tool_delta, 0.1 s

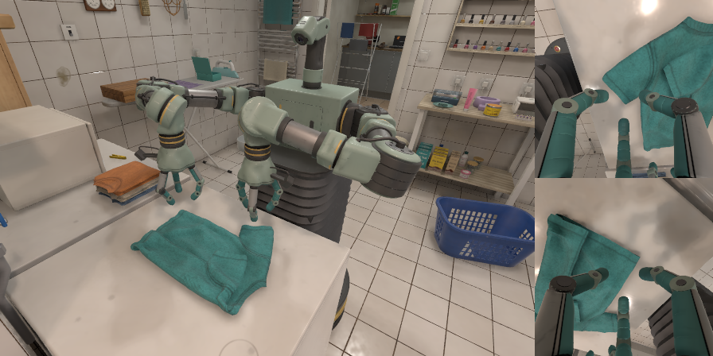R -226 427 626, 0 100 0, 55 0 84, 50, tips 0 -33 147, 29 16 146, -29 16 146. L -17 426 567, 0 100 0, -17 -1 -99, 50, tips 0 33 147, 29 -17 147, -29 -17 147. Base. Camera 1368, 1 51 86, 100 -2 0

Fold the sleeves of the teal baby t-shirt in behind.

R500502506500500500499t500500500i500500500m500500500 L500498506500500498499t500500500i500500500m500500500 B500500500
